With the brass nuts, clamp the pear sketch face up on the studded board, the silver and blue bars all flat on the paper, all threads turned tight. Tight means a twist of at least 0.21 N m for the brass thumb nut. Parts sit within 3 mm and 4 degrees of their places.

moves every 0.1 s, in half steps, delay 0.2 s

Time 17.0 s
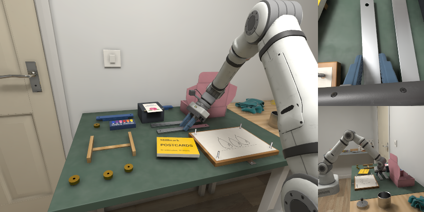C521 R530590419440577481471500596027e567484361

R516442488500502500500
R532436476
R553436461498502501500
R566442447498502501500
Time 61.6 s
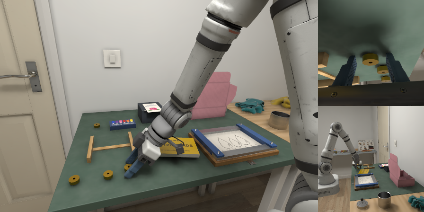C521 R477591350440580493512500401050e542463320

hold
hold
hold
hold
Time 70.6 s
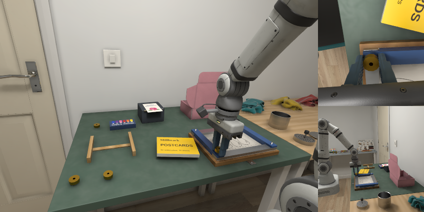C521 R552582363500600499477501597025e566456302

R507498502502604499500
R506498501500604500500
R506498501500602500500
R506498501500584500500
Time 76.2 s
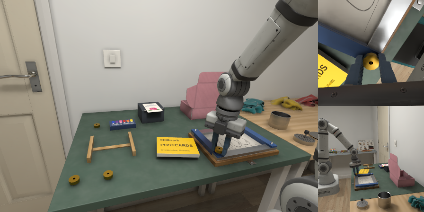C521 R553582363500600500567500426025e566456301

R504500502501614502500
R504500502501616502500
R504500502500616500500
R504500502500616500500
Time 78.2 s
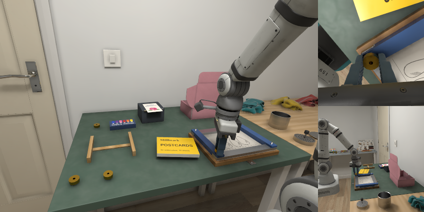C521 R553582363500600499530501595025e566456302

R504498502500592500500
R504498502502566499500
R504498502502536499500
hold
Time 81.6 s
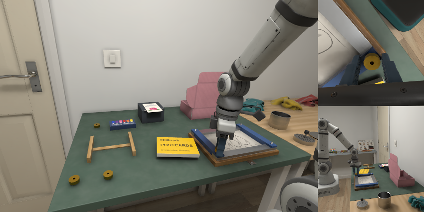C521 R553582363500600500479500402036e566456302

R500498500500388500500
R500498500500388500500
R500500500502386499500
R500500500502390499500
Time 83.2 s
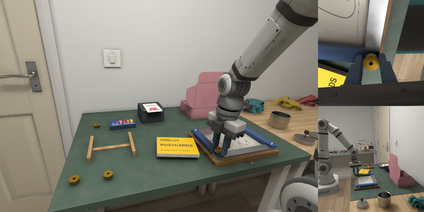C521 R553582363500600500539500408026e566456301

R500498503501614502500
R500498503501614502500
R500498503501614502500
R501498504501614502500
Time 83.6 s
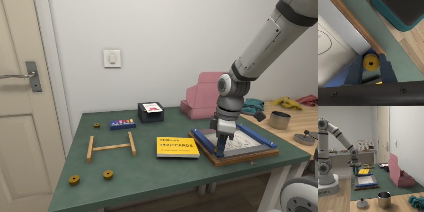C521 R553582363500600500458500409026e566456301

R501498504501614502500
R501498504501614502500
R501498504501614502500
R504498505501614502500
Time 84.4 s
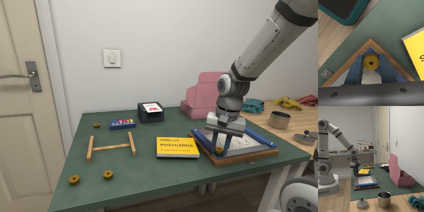C521 R553582363500600500413500550026e566456302

R503498500500614500500
R503498500500614500500
R503498500501614502500
R503498500501614502500
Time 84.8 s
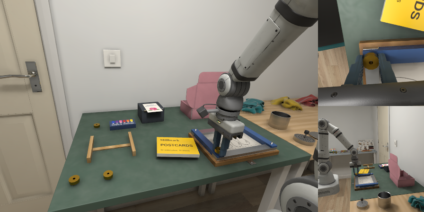C521 R553582363500600500479500598025e566456302

R503498500500614500500
R503498500500610500500
R504498502500590500500
R504498502500564500500
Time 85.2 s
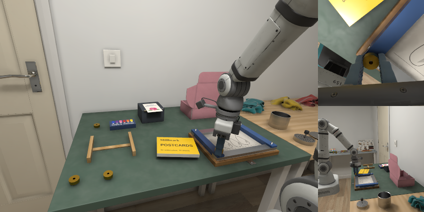C521 R553582363500600500558500581025e566456301

R504498502500534500500
R504498502500512500500
hold
hold
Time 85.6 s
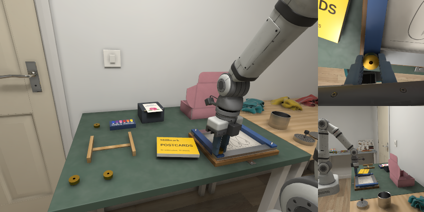C521 R553582363500600500590500544025e566456302

R500500500
hold
hold
hold
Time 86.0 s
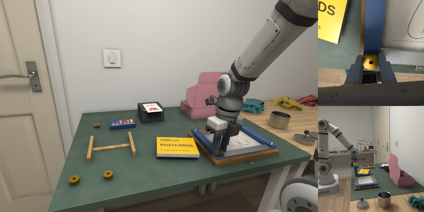C521 R553582363500600500590500543025e566456302

R501498502500478500511
R504498502500454500500
R504498502500424500500
R500498500500400500500
R497498500500388500500
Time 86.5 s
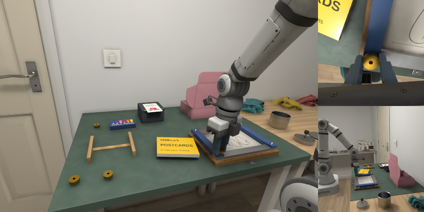C521 R553582363500600500582500557031e566456301

R500500500500386500500
R501500502500386500500
R500500500500386500500
R500500500502386499500
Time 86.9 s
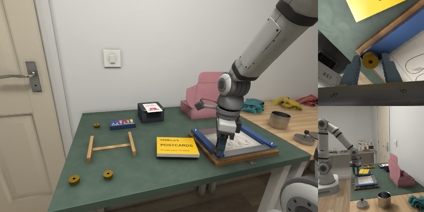C521 R553582363500600500519500598036e566456301

R502500499502386499500
R500500500499386498500
R500500500499386498500
R500500500500386500500
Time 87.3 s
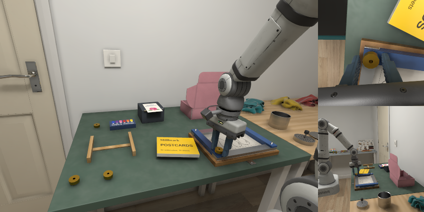C521 R553582363500600500440499580036e566456301

R500498500502388499500
R500498500502388499500
R500500500499386498500
R500500500499386498500
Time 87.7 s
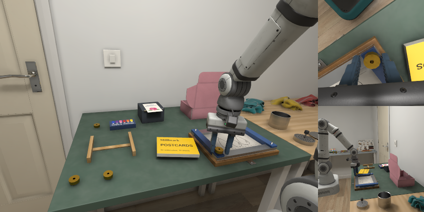C521 R553582363500600500401500510036e566456301

R500500500500386500500
R500500500500386500500
R500500500502386499500
R500500500502386499500
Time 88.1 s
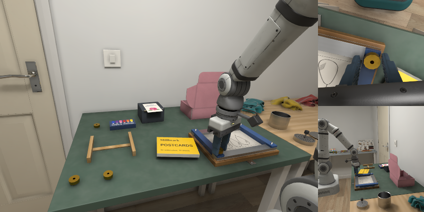C521 R553582363500600500426500433036e566456301

R500498500502386499500
R500500500499386498500
R500500500499386498500
R500500500500386500500
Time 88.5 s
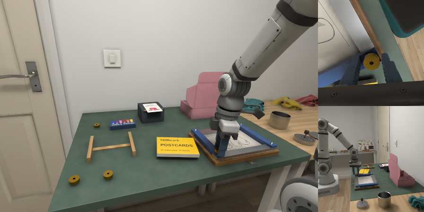C521 R553582363500600500499500400036e566456301

R500498500502386499500
R500500500502386499500
R500500500500390500500
R502500499500410500500
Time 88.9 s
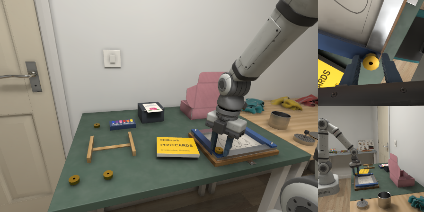C521 R553582363500600500574500432036e566456301

R500500500500440500480
R500500500500488500500
R500500500500532500500
R500498500500574500500
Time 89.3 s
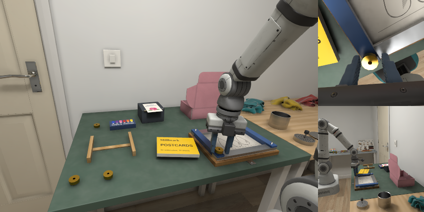C521 R553582363500600500600500490036e566456301

R503498500500600500500
R503498500500612500500
R503498500500616500500
R503498500501616502500
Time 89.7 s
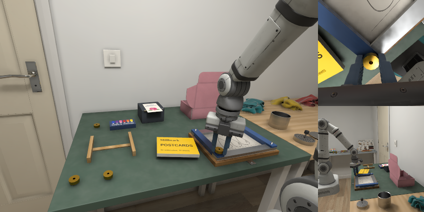C521 R553582363500600500586500449025e566456301

R503498500501614502500
R503498500501614502500
R501498502501616502500
R501498502501616502500
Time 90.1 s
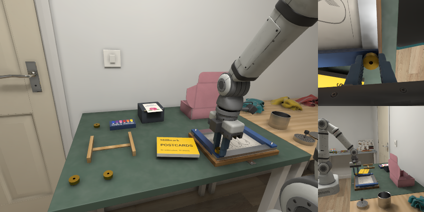C521 R553582363500600500520500402025e566456301

R501498502501616502500
R501498502501616502500
R502498503501616502500
R502498503501614502500
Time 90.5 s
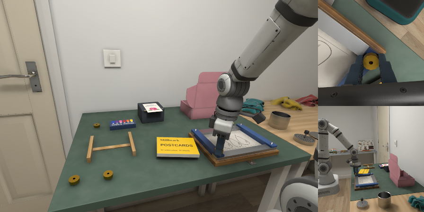C521 R553582363501600500441500419025e566456301

R502498503501614502500
R502498503501616502500
R502498503501616502500
R504498502501616502500
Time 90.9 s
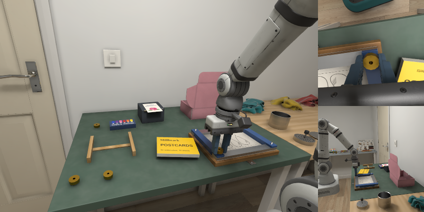C521 R553582363501600499401501489025e566456302

R504498502501616502500
R504498502501616502500
R504498502503614500500
R504498502503614500500
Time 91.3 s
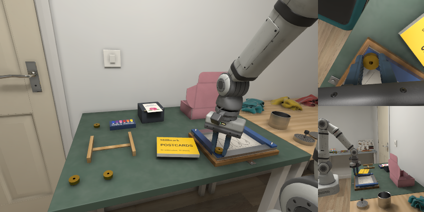C521 R553582363500600499425501566025e566456302

R504498502503616500500
R504498502503616500500
R504498502503616500500
R504498502503616500500
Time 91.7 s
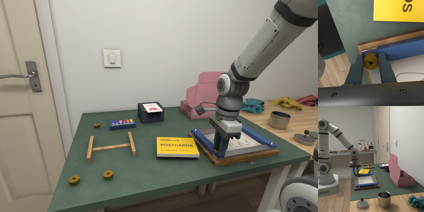C521 R553582363500600499498501600025e566456302

R504498502502612499500
R504498502500592500500
R503498500500566500500
R503498500502536499500
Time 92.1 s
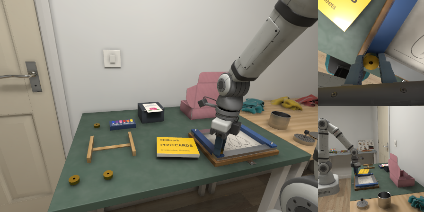C521 R553582363500600499572500570025e566456302

hold
hold
hold
R503498500500480500511
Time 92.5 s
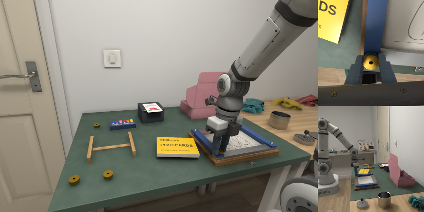C521 R553582363500600500589500545025e566456302

R503498500500454500500
R503498500502424499500
R503498500502400499500
R500498500500388500500
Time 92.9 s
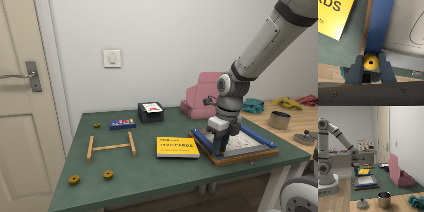C521 R553582363500600499581500558027e566456302

R500500500500386500500
R500500500500386500500
R500500500500386497500
R500500500500386497500
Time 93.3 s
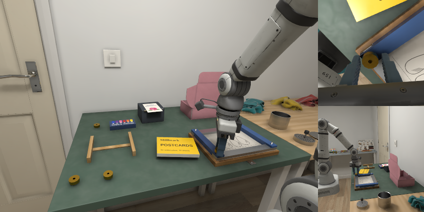C521 R553582363500600500518500598036e566456301

R500500500500388500500
R500498500500388500500
R500498500500386500500
R500500500499386498500
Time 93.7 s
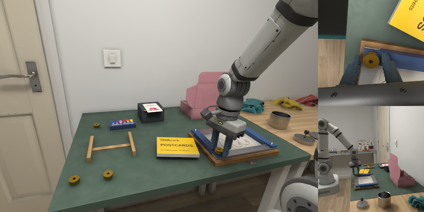C521 R553582363500600500440500580036e566456301

R500500500499386498500
R500500500500386500500
R500500500500386500500
R500500500502386499500
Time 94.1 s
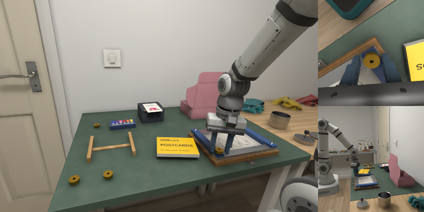C521 R553582363500600500400500509036e566456301

R500500500502386499500
R502500499502386499500
R500500500499386498500
R500498500499386498500
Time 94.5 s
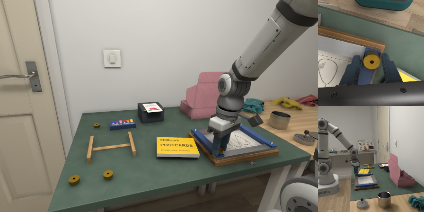C521 R553582363500600500426500432036e566456301

R500498500500386500500
R500500500502386499500
R500500500502386499500
R500500500500386500500
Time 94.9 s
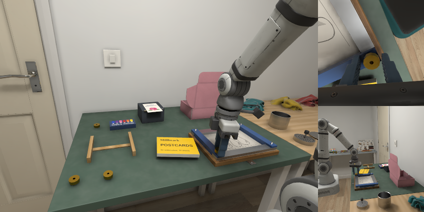C521 R553582363500600500501500400036e566456301

R500500500500388500500
R500500500502388499500
R500500500500390497500
R500500500499410498500
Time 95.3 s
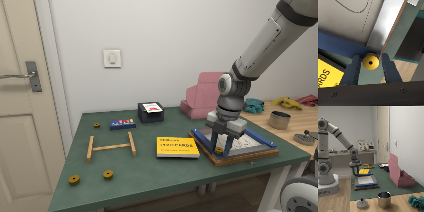C521 R553582363500600500574500433036e566456301

R500500500500438500480
R500500500500486500500
R502498499500532500500
R501500502500570500500
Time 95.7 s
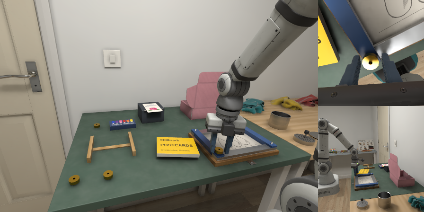C521 R553582363500600500600500491036e566456301

R503500500501594502500
R503500500501604502500
R503500500500606500500
R503498500500606500500
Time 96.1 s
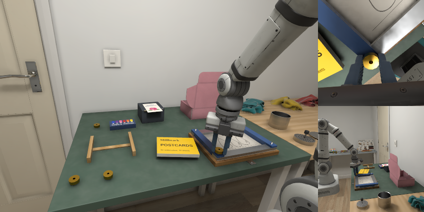C521 R553582363500600500588500452025e566456301

R503498500501606502500
R503498500501608502500
R503498500501608502500
R503498500501606502500
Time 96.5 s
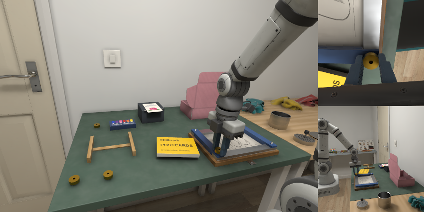C521 R553582363500600500530500405025e566456301

R503498500501606502500
R503498500501606502500
R501498502500606500500
R502498503500606500500
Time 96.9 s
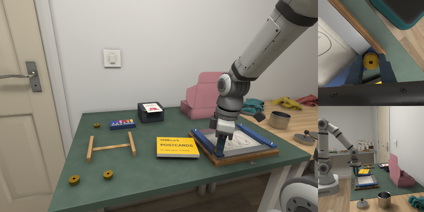C521 R553582363500600500455500410025e566456301

R502498503501608502500
R502498503501608502500
R504498502501606502500
R504498502501606502500
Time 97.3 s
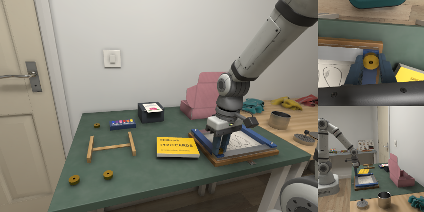C521 R553582363501600500406500466025e566456301

R504498502501606502500
R504498502501606502500
R504498502501606502500
R504498502501608502500
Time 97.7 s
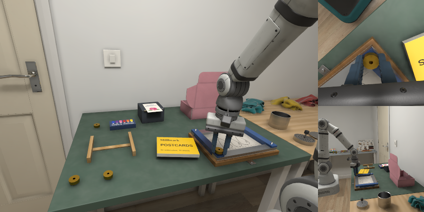C521 R553582363501600500409501541025e566456301

R504498502501604502500
R504498502501586502500
R504498502501564502500
R504498502503538500500
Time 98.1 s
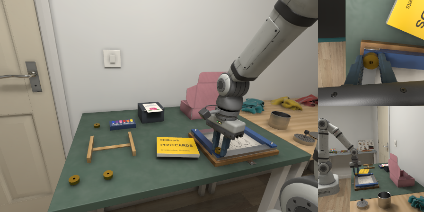C521 R553582363500600499462501592025e566456302

R504498502502516499500
hold
hold
R500500500500500500500
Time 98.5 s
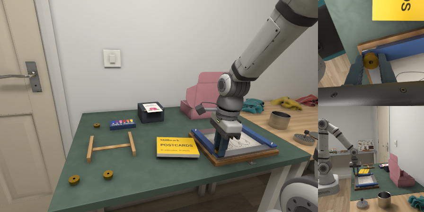C521 R553582363500600500490500599025e566456301

hold
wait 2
R500500500500500500515
hold
hold
